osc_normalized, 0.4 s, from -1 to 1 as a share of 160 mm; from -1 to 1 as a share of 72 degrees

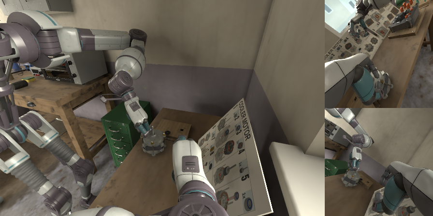R 771 -64 170, -9 56 -82, -14 81 57, 19, tips 24 31 133, 25 86 135, 8 54 93. L 551 123 87, 9 13 -99, -81 59 0, 3, tips 24 -41 134, 27 -75 135, 9 -54 92. Base. Camera 811 -359 535, -27 82 -51, 96 28 -4

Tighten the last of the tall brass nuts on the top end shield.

[0.000, 0.000, 0.000, 0.000, 0.000, 0.000, 0.68, 0.000, 0.000, 0.000, 0.000, 0.000, 0.000, 0.000, 0.000, 0.000, -0.004, 0.002, -0.049, -0.002, 0.001, 0.008, 0.94, 0.000, 0.000, 0.000, 0.000, 0.000, 0.000, 0.000, 0.000, 0.000, 0.000, 0.000, 0.000]
